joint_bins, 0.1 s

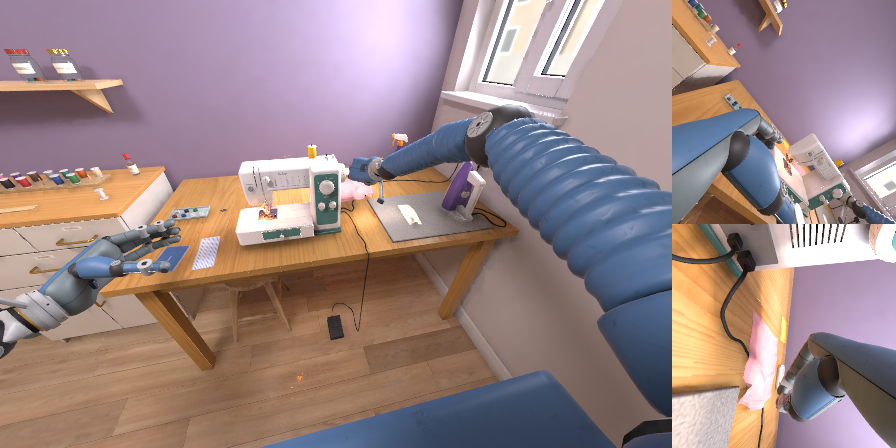R joints 103 16 23 52 -1 10 -92, 1076 -380 843, 64 -51 -57, 65 76 5, 0, tips 25 63 197, 31 88 201, 11 70 111, -19 66 98. L joints 130 68 5 112 82 -46 -87, 630 341 940, 25 -97 -3, -97 -25 3, 154, tips 26 17 196, 37 -167 198, 7 -168 200, -22 -169 194. Torso joints 167. Camera 106 -15 1345, 78 -16 -60, -20 -98 0

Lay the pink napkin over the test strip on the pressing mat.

127 125 124 126 132 129 129 40 128 124 128 127 134 128 128 129 130 128 129 130 128 128 128 128 128 128 128 255 128 128 128 128 128 128 128 128 128 128 128 128 128
